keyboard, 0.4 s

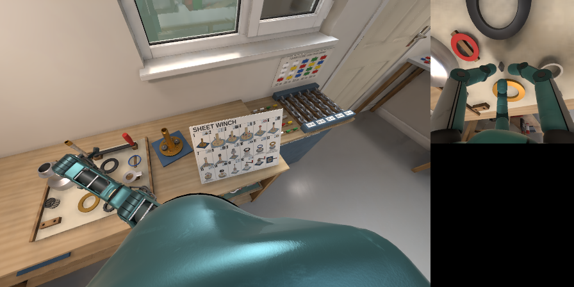R -563 648 237, -17 98 -6, 73 9 -67, 23, tips 0 -20 153, 17 10 153, -17 10 153. Base. Camera 704, 0 83 56, 100 0 0

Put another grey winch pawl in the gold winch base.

> d1 f24 e1
